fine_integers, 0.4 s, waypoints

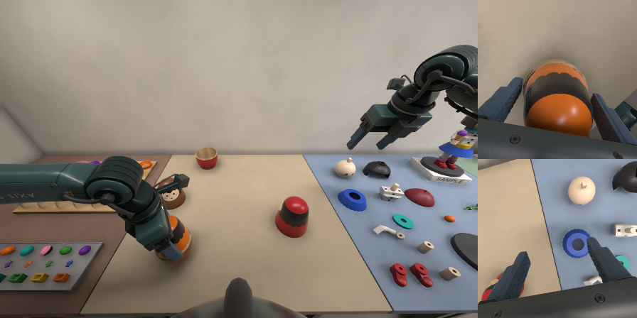R 507 -363 1025, 35 -1 -94, -1 -100 0, 75. L 320 163 874, 8 -15 -99, -86 -50 1, 89. Base. Head 0 36. Camera 117 0 1256, 81 0 -59, 0 -100 0
50664,-36257,102455,30870,-119,5508,7547,32042,16311,87358,26384,-15187,2193,8868,0,0,0,-3,6278

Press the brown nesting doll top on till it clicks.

50666,-36250,102470,30910,-62,5656,7547,32088,16356,87818,26385,-15176,2238,9388,-1,0,0,-9,6278
